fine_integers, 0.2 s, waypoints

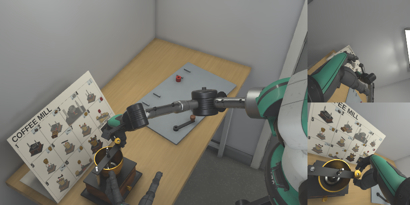R 580 -229 192, 0 0 -100, 63 -77 -1, 27, tips 14 26 125, 23 68 125, 6 67 125, -10 41 57, -22 42 51. L 499 56 396, -4 -98 17, -99 6 12, 96, tips 15 12 123, 21 -106 124, 4 -106 125, -13 -107 122, -28 -104 102. Base. Camera 448 534 1096, 1 -73 -69, -100 -1 0
57996,-22879,19220,-29544,-10524,31,2682,1361,2555,12459,2323,6800,12512,572,6673,12468,-961,4141,5653,-2166,4171,5126,49859,5646,39599,10987,-10210,11576,9600,1506,1197,12309,2111,-10563,12424,399,-10617,12531,-1255,-10692,12153,-2811,-10437,10222,0,0,0

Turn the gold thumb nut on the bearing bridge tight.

58040,-22888,19235,-28929,-12122,48,2895,1401,2449,12455,2323,6824,12514,562,6775,12459,-970,4085,5746,-2150,4120,5226,49843,5641,39608,10987,-10211,11576,9600,1503,1196,12310,2112,-10563,12425,399,-10616,12531,-1257,-10692,12153,-2813,-10437,10222,-13,3,-3
